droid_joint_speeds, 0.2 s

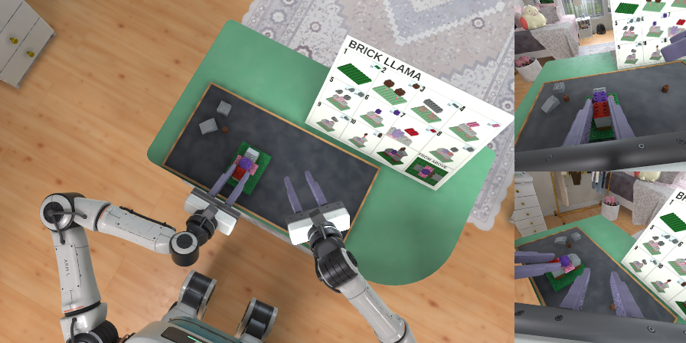R joints 96 37 -67 100 -102 68 26, 587 -42 966, 60 50 -62, 64 -77 0, 41. L joints 98 40 -85 126 -138 84 81, 554 107 892, 85 -9 -51, -10 -99 0, 30. Torso joints 136. Camera 418 -13 1877, 16 8 -98, 40 -92 -1

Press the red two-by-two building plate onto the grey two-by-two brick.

[0.00, 0.00, 0.00, 0.01, 0.00, 0.00, 0.01, 0.68, -0.03, 0.01, -0.02, 0.00, 0.00, -0.01, -0.01, 0.84, -0.001]
